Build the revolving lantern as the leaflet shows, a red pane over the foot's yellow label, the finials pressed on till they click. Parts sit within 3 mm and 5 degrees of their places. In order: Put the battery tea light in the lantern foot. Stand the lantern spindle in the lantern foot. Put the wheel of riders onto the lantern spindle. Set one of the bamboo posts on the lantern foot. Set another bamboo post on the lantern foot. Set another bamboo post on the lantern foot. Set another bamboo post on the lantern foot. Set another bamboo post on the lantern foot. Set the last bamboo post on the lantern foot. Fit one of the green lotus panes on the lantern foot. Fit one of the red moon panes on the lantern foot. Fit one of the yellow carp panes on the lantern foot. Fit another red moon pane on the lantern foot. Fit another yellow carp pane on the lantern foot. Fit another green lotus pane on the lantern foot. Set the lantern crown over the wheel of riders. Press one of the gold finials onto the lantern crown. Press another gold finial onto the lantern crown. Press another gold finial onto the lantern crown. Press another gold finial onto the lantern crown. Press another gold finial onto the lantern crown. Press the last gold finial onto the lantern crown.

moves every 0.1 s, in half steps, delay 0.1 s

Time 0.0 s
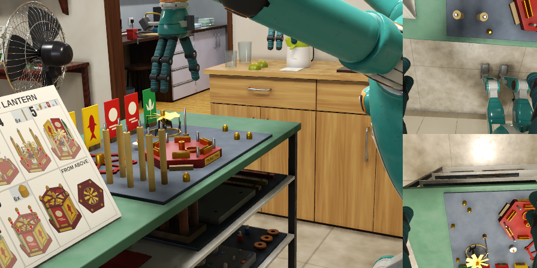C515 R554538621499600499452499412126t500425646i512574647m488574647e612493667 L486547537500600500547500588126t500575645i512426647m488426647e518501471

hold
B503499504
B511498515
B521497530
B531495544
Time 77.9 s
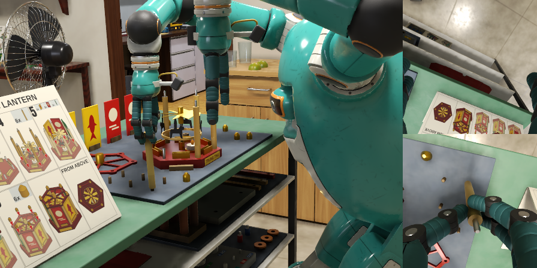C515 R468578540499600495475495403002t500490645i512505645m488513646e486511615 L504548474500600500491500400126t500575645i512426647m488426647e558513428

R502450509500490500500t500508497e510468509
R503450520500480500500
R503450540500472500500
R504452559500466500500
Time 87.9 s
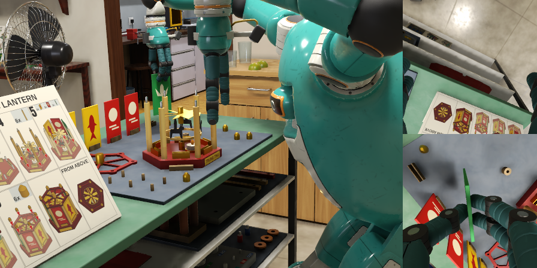C515 R468564661504600494555493417000t500491645i512507647m488508646e534514695 L504548474500600500491500400126t500575645i512426647m488426647e558513428

R539510413498538499500
R537516413498538499500
R533516412498538499500
R527512412498538499500
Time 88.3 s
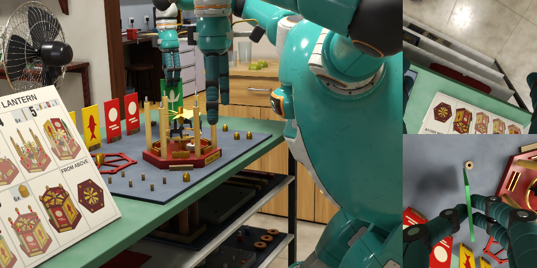C515 R477566642502600493530493405000t500491645i512507647m488508646e532513694 L504548474500600500491500400126t500575645i512426647m488426647e558513428

R522508423498532499500e468492482
R518506437498526499500e470490481
R512502458498518499500
R507502475498512499500
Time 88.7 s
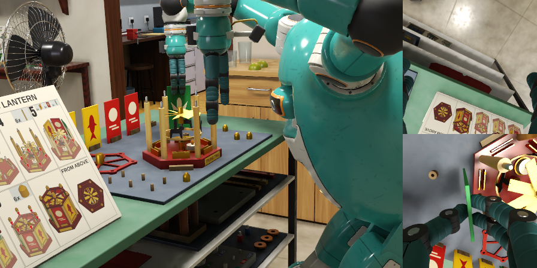C515 R482568625500600492506492400000t500491645i512507647m488508646e525512690 L504548474500600500491500400126t500575645i512426647m488426647e558512428

R503500488
hold
hold
hold
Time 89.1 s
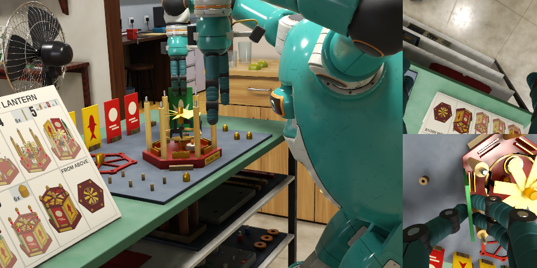C515 R483568621500600491500491400000t500491645i512507647m488508646e524512689 L504548474500600500491500400126t500575645i512426647m488426647e558513428

R500502494501504498500
R499504487501508498500
R499504483502506499500
R501504484
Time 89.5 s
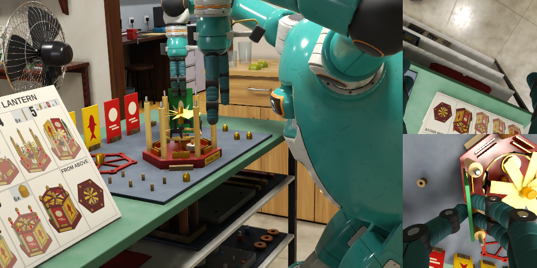C515 R483569620500600491497491400000t500491645i512507647m488508646e522512688 L504548474500600500491500400126t500575645i512426647m488426647e558513428

R499506489500500500500
R500508494
R501514498
R500520500
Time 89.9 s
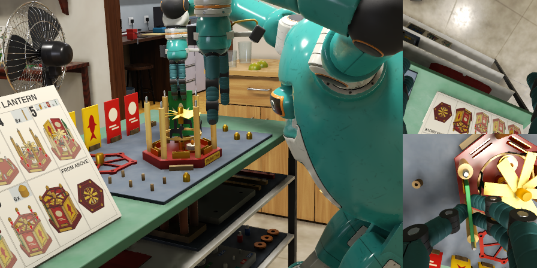C515 R483570617501600492496492400000t500491645i512507647m488508646e520512687 L504548474500600500491500400126t500575645i512426647m488426647e558513428

R500514500
hold
hold
R500508500500508500500t500508497i500492497m500494498
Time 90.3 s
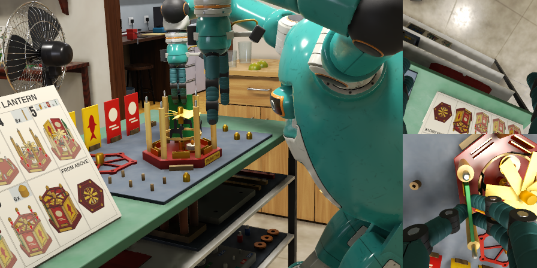C515 R483573617501600492496492400000t500491645i512507647m488508646e519513687 L504548474500600500491500400126t500575645i512426647m488426647e558513428

R499514502500516500500t500503499i500497499m500498499
R499510502500512500500t500499500i500501500m500501500
Rt500498500i500503500m500502500
Rt500497500i500504500m500503500
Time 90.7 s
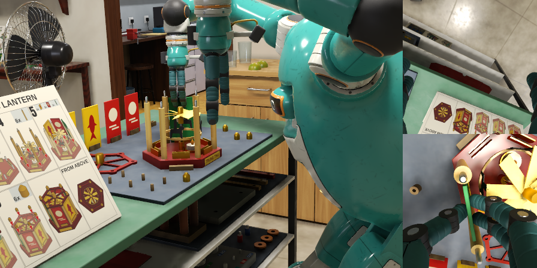C515 R483575617500600492489492401002t500490646i512507647m488510647e520514687 L504548474500600500491500400126t500575645i512426647m488426647e558513428

hold
hold
Ri500503500m500500499
Rt500497500i500504500m500503500
R500498500t500489499i500512499m500511500
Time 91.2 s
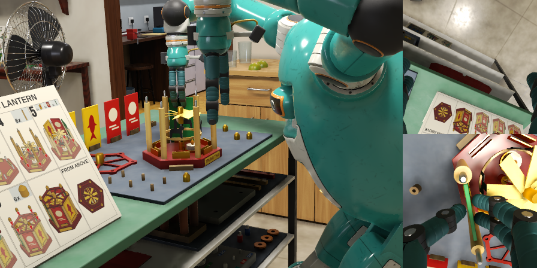C515 R483575618500600492489492401007t500487646i512511647m488512646e520514687 L504548474500600500491500400126t500575645i512426647m488426647e558513428

R500496500t500489500
R500488500
R500480500i500504500
R500472500t500499500
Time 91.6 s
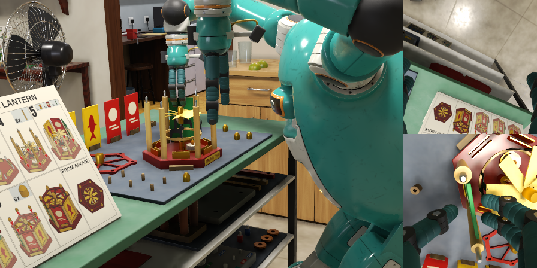C515 R483574618500600492489492401028t500477646i512521646m488521646e520513687 L504548474500600500491500400126t500575645i512426647m488426647e558513428

R500466500500498500500
R496460501500490500500
R488456505500482500500
R473452513500474500500e498484493
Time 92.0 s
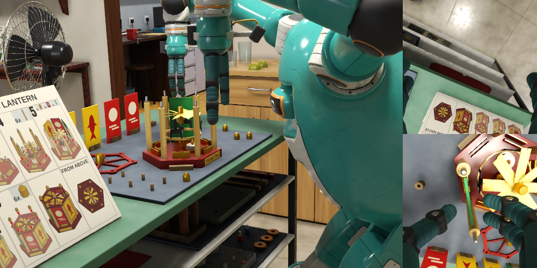C515 R483566618500600492492492401030t500476646i512523646m488523647e520511687 L504548474500600500491500400126t500575645i512426647m488426647e558513428

R458454523500468500500
R446466530502464501500
R440484535502464501500
R436496536500464500500
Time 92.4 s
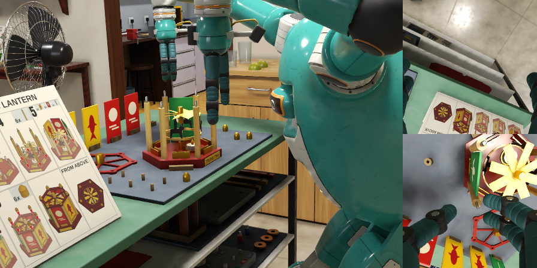C515 R474557622502600492515492401030t500476646i512523646m488523647e519509685 L504548474500600500491500400126t500575645i512426647m488426647e558512428

R436504536500464500500
R436510536502464501500
R436514536501464502500
R438518536499464502500e478508483
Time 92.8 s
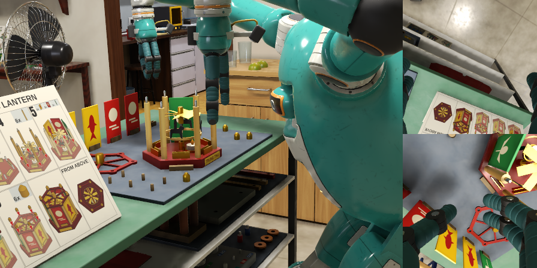C515 R460557631504600493541492409030t500476646i512523646m488523647e513512682 L504548474500600500491500400126t500575645i512426647m488426647e558512428

R437518538501464502500
R438518536501464502500
R440522535499464502500
R440528535499464502500
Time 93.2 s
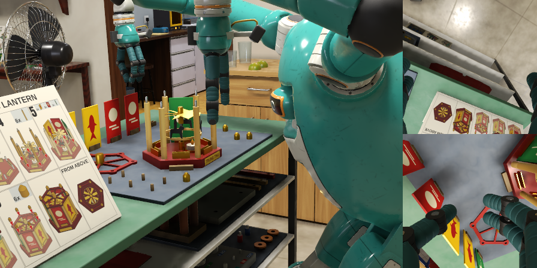C515 R446561639505600495564493424030t500476646i512523646m488523647e508515677 L504548474500600500491500400126t500575645i512426647m488426647e558513428

R443534534501466502500
R453536526501470502500
R465534521501474502500
R477524514501482502500
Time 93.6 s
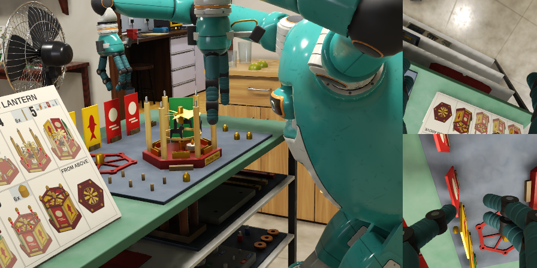C515 R434568646506600496581493442030t500476646i512523646m488523647e501519672 L504548474500600500491500400126t500575645i512426647m488426647e558513428

R485516508500490500500
R493508504500494500500
hold
hold
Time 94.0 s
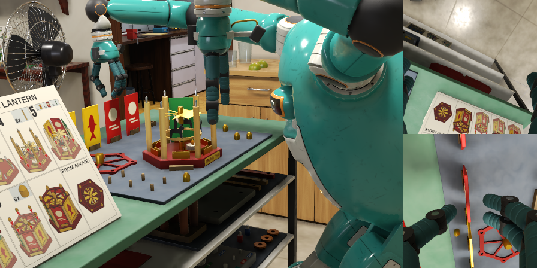C515 R431572648506600497587493451030t500476646i512523646m488523647e499522669 L504548474500600500491500400126t500575645i512426647m488426647e558513428

hold
hold
R501504502t500505500i500496500m500495500
R503512505
R501524502499500502500t500505500i500496500
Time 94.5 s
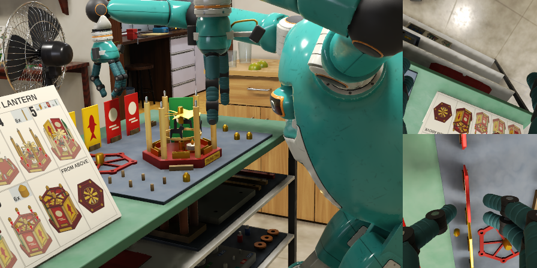C515 R431572648506600497587494451029t500477646i512522646m488522647e499522670 L504548474500600500491500400126t500575645i512426647m488426647e558513428

R500534500t500505500i500496500m500495500e504506507
R500532500t500505500i500496500m500495500
R500524500t500505500i500496500m500495500
R500516500t500505500i500496500m500495500
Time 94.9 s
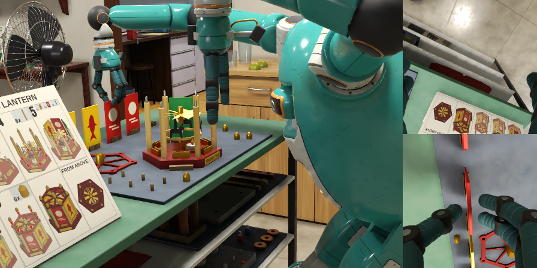C515 R431578649505600497587494451016t500484646i512517646m488516647e500523671 L504548474500600500491500400126t500575645i512426647m488426647e558513428

Rt500505500i500496500m500495500
Rt500505500i500496500m500495500
Rt500505500i500495500m500495500
Rt500505500i500495500m500495500
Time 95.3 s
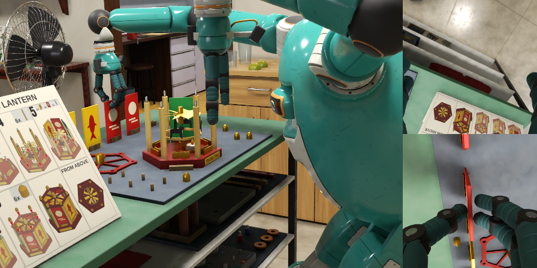C515 R431580649505600497587494451005t500489646i512513646m488510647e500524671 L504548474500600500491500400126t500575645i512426647m488426647e558513428

Rt500501500i500495500m500499500
Rt500500499i500498500m500500499
R500494500t500506497i500498499m500495498
R500488500t500511495i500495497m500492497
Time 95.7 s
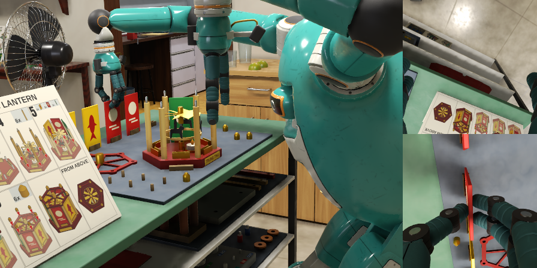C515 R431580649505600497587494451002t500490646i512509647m488509647e500524671 L504548474500600500491500400126t500575645i512426647m488426647e558513428

R500474500t500513494i500493496m500490496
R501462498t500512495
R507458490
R515458477t500511495i500492497
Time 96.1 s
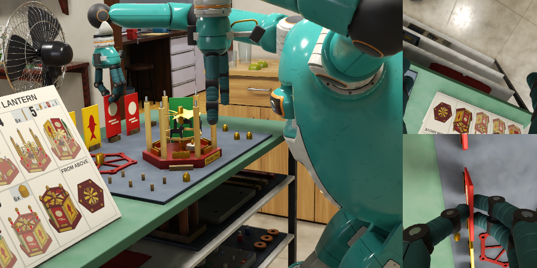C515 R431575649505600497587494451000t500493645i512509646m488508647e500522671 L504548474500600500491500400126t500575645i512426647m488426647e558513428

R526456460501500498500
R537456442
R546466428499500498500e510478503
R551480423e508482502
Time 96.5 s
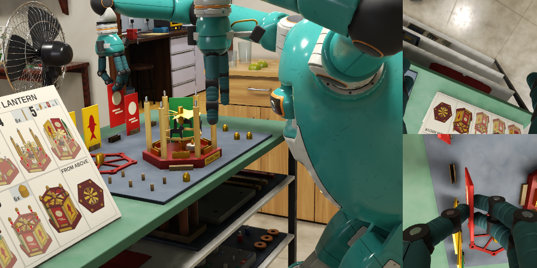C515 R437566640505600497587494451000t500493645i512509646m488508647e501518671 L504548474500600500491500400126t500575645i512426647m488426647e558513428

R557494423e504488501
R562506428499500498500
R563510431
R564518437499502498500
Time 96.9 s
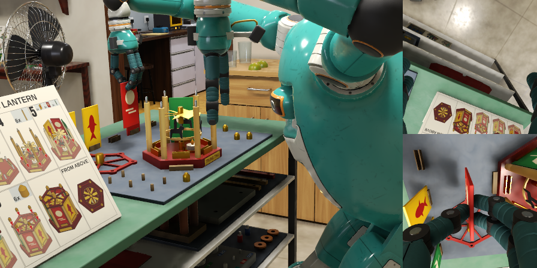C515 R449564623506600496587493451000t500493645i512509646m488508647e502515672 L504548474500600500491500400126t500575645i512426647m488426647e558513428

R556518449
R544516463499500498500
R529512477
R518508487
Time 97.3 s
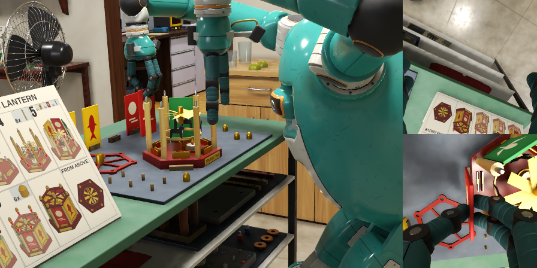C515 R461567612507600496586492450000t500493645i512509646m488508647e503516673 L504548474500600500491500400126t500575645i512426647m488426647e558513428

R508504494
hold
R500500500
hold
hold
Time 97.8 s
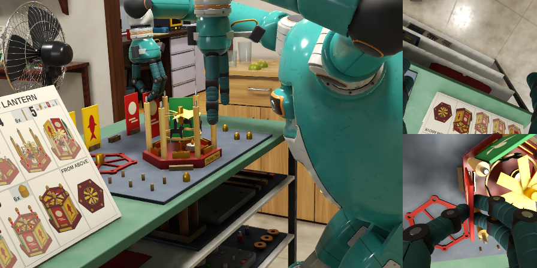C515 R464568610507600495586491450000t500493645i512509646m488508647e503516673 L504548474500600500491500400126t500575645i512426647m488426647e558513428

R505502497499496502500
R510502495499492502500
R514502494
R515504492500498500500
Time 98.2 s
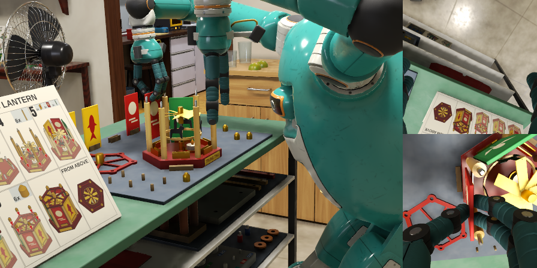C515 R465569609507600495588492453000t500493645i512509646m488508647e503516673 L504548474500600500491500400126t500575645i512426647m488426647e558513428

R510506495
R505510497
R502516499e500500500
R500520500
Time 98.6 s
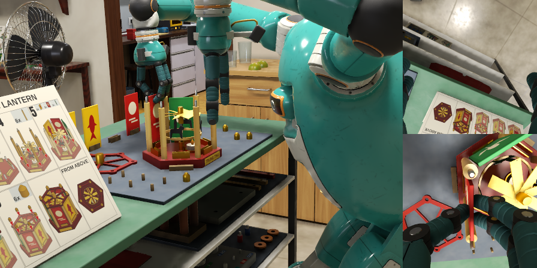C515 R467570608507600495588492454000t500493645i512509646m488508647e503517673 L504548474500600500491500400126t500575645i512426647m488426647e558513428

R500512500
hold
R500500500
hold
Rt500508496i500494497m500493497
R501508498500508500500t500503499i500498499m500497499
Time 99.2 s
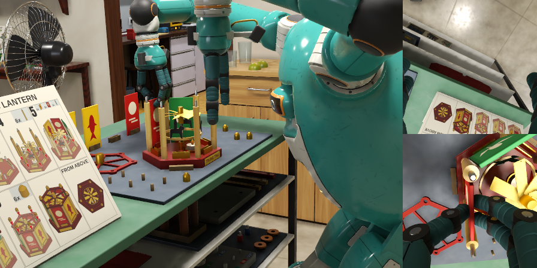C515 R467573608507600495588492454000t500493645i512509646m488508647e503517673 L504548474500600500491500400126t500575645i512426647m488426647e558512428

R502512499500516500500t500499500i500501500m500501500
R502510499t500498500i500502500m500502500
R500504500500504500500t500497500i500503500m500503500
R500500500i500503500
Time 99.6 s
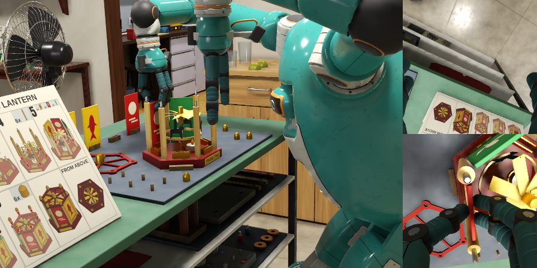C515 R467574608506600495585492447003t500491646i512511646m488511647e503518674 L504548474500600500491500400126t500575645i512426647m488426647e558512428

Ri500501500
Rt500498500i500499500
Ri500499500
Rt500495500i500502501m500503500
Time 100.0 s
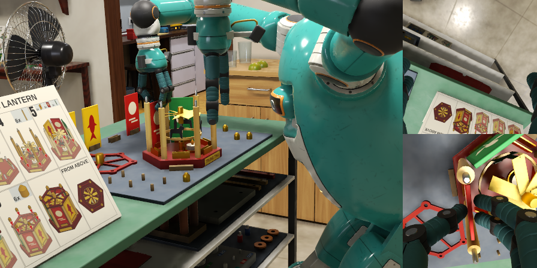C515 R467574608507600495584492447007t500488646i512512646m488512647e503518674 L504548474500600500491500400126t500575645i512426647m488426647e558512428

Rt500488500i500511501m500511500
R500496500i500511500
R500488500
R500480500
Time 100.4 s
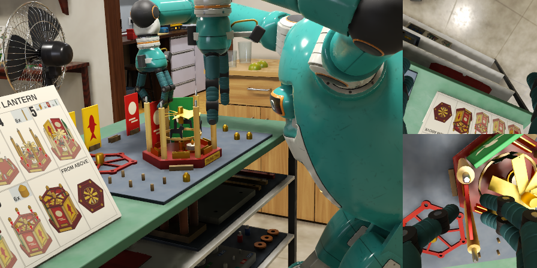C515 R467574608507600495584492447026t500478646i512521647m488521647e503518674 L504548474500600500491500400126t500575645i512426647m488426647e558512428

R500474500
R498468501m500500499
R488462505
R474458511
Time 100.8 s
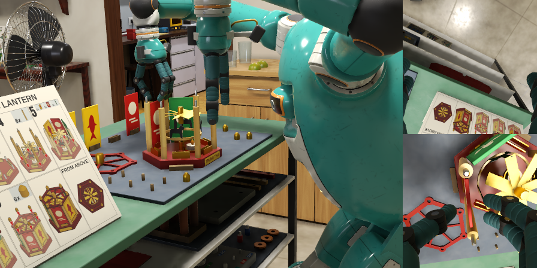C515 R467567608506600495584492447030t500476646i512523646m488523647e503516673 L504548474500600500491500400126t500575645i512426647m488426647e558512428

R450458521502498501500e494484486
R429462530e484486475
R414476532500498500500e481494472
R409492534499498502500
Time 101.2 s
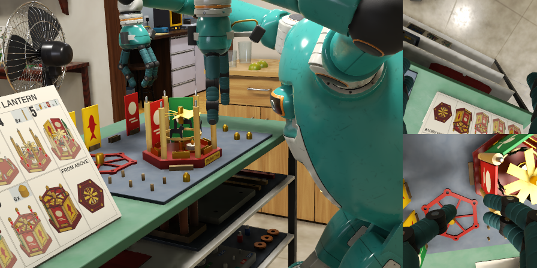C515 R454559613506600495585492448030t500476646i512523646m488523646e502513670 L504548474500600500491500400126t500575645i512426647m488426647e558512428

R408508538501498502500
R412522539
R413532535502498501500
R416538530501498502500
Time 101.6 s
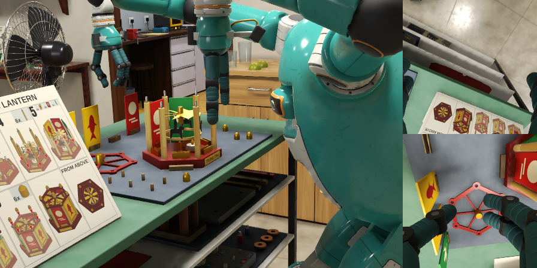C515 R435561622507600496586492449030t500476646i512523646m488523646e495515662 L504548474500600500491500400126t500575645i512426647m488426647e558513428

R431544524501498502500
R446544520501498502500
R465534513
R479522507
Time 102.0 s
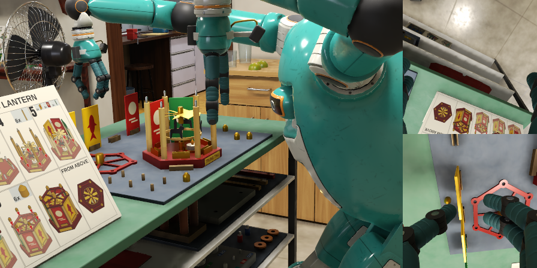C515 R421570627506600496587493450030t500476646i512523646m488523646e489521651 L504548474500600500491500400126t500575645i512426647m488426647e558513428

R491512504
hold
hold
hold
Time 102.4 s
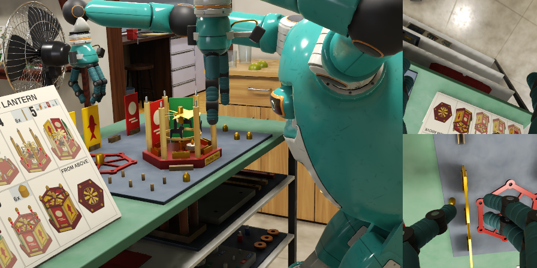C515 R419572628506600497587493450030t500476646i512523646m488523646e487523648 L504548474500600500491500400126t500575645i512426647m488426647e558513428

R498506501t500506500i500495500m500496500
R497512503501500502500
R499524504m500496500
R501532502t500506500i500495500m500496500e500508508
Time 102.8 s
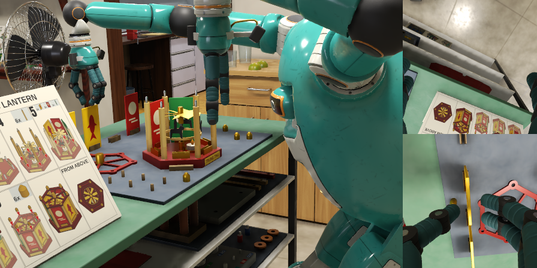C515 R419574628504600497587495450022t500481646i512519646m488520646e488523649 L504548474500600500491500400126t500575645i512426647m488426647e558513428

R500534500t500506500i500495500m500496500
R500526500t500506500m500496500
R500516500t500506500i500495500m500496500
Rt500506500i500495500m500496500
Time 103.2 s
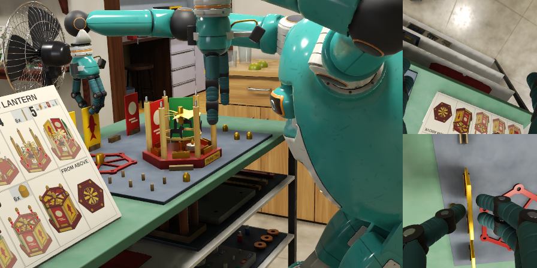C515 R419580628505600497587495450011t500487646i512515646m488516646e488526650 L504548474500600500491500400126t500575645i512426647m488426647e558512428

Rt500506500i500495500m500496500
Rt500505500i500495500m500496500
Rt500501499i500498500m500496500
Rt500500499i500500499m500495500
R500500500t500505498i500497499m500499499
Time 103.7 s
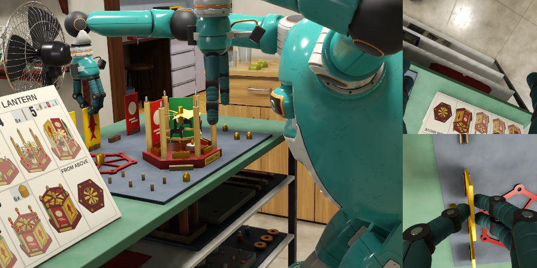C515 R419580628504600497587495450002t500492646i512511647m488511647e488526650 L504548474500600500491500400126t500575645i512426647m488426647e558512428

R500494500t500510496i500494498m500497498
R500486500t500513494i500491497m500495497
R500474500m500493497
R501462498500498500500t500511495i500490496m500492497
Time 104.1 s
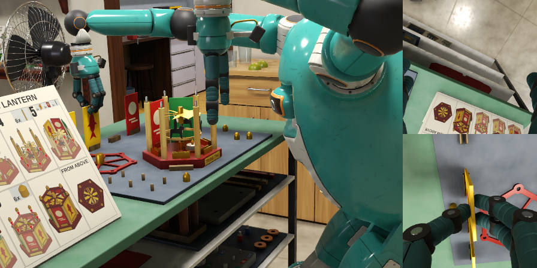C515 R419579628505600497587495450000t500494645i512510647m488511646e488525650 L504548474500600500491500400126t500575645i512426647m488426647e558512428

R504452493500490500500
R510448486500480500500
R523444471501470498500
R535446456501466498500
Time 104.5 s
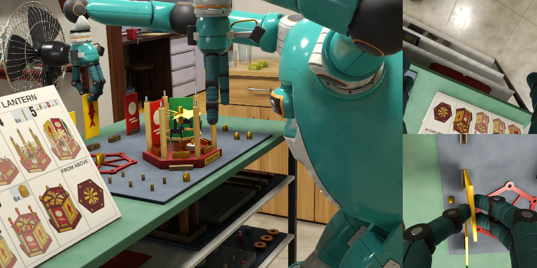C515 R420569627505600497590495457000t500494645i512510647m488511646e488521649 L504548474500600500491500400126t500575645i512426647m488426647e558512428

R544456442498464499500e508470509
R550472435499464498500 Le496504499
R553484432501464498500
R553496430501464498500
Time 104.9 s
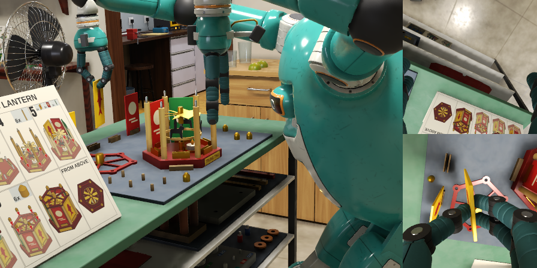C515 R429560615506600499598494483000t500494645i512510647m488511646e490515650 L504548474500600500491500400126t500575645i512426647m488426647e558513428

R553496430499464498500
R555500430499462498500
R558502433499462498500e498496491
R561508438499464498500e497494489
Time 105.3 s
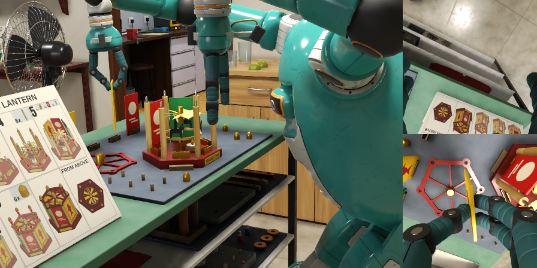C515 R441559599507600501599493511000t500494645i512510647m488511646e489515649 L504548474500600500491500400126t500575645i512426647m488426647e557513428

R564518450501464498500e499502498
R569530463501466498500e498512506
R560532480499470498500e504512516
R547532495499476498500
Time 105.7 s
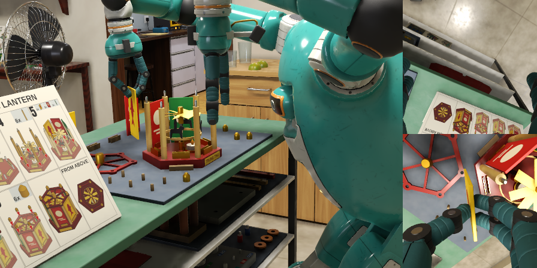C515 R455563588507600503592492537000t500494645i512510647m488511646e489515649 L504548474500600500491500400126t500575645i512426647m488426647e557513428

R533522501501484498500
R518514501500490500500
R508508502
R502502501
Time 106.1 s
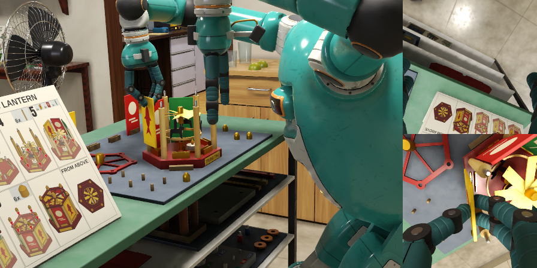C515 R463568587507600504586492550000t500494645i512510647m488511646e490517652 L504548474500600500491500400126t500575645i512426647m488426647e557513428

hold
hold
R506502502500504500500
R509504505502506501500
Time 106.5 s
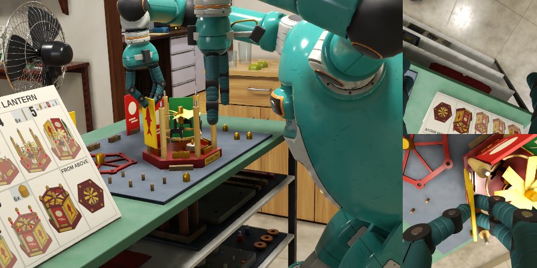C515 R464568587507600504586492550000t500494645i512510647m488511646e490517652 L504548474500600500491500400126t500575645i512426647m488426647e557513428

R512504508
R514504508
R513506506t500510496
R505510504
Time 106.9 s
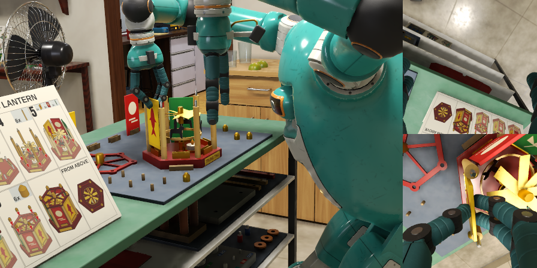C515 R466569589507600505588492548000t500494645i512510647m488511646e491518654 L504548474500600500491500400126t500575645i512426647m488426647e557513428

R502516501
R500520500
R500512500
R500504500
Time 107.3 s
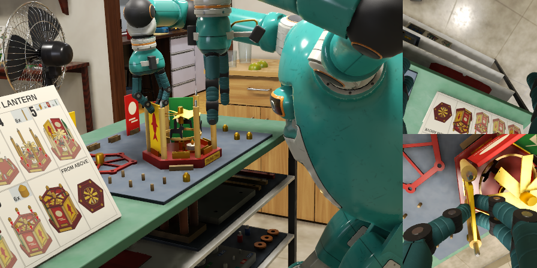C515 R467573589507600505588491548000t500494646i512510647m488511646e491519655 L504548474500600500491500400126t500575645i512426647m488426647e557513428

hold
hold
R502508501502510501500t500505498i500495498m500496498
R503514503502516501500t500499500i500499500m500499500
R503510503500512500500t500498500i500502500m500502500
